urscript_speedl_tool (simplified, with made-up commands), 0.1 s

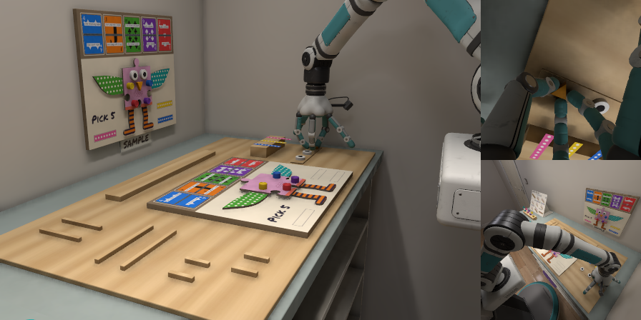R 220 309 1297, 0 100 0, -79 0 -61, 19, tips 0 -17 147, 113 -37 129, 10 14 147, -11 14 147, -113 -37 129. Base. Camera 336, 0 27 96, 100 0 0

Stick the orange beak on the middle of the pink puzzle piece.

speedl(in_tool([-0.005, -0.005, 0.019, 0.00, 0.00, 0.00]), a=5)
rq_move(239)
set_thumb([0.000, 0.020, 0.000])
set_index([0.000, 0.000, 0.000])
set_middle([-0.011, -0.015, 0.000])
set_ring([0.011, -0.016, 0.000])
set_little([0.000, 0.000, 0.000])
set_base([0.000, 0.000, 0.00])
